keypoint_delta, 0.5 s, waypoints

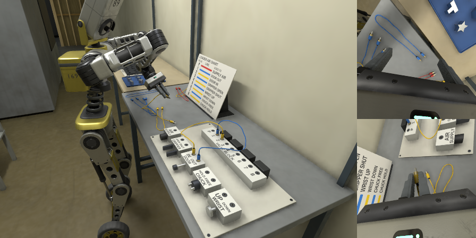R -68 454 1081, 62 66 -42, -71 24 -66, 11. L -244 424 1543, 0 100 0, 52 0 85, 110. Base. Camera 1491, 0 49 87, 100 0 0

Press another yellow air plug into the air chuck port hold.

R499310525499518559513526586 L500500500 B500500500
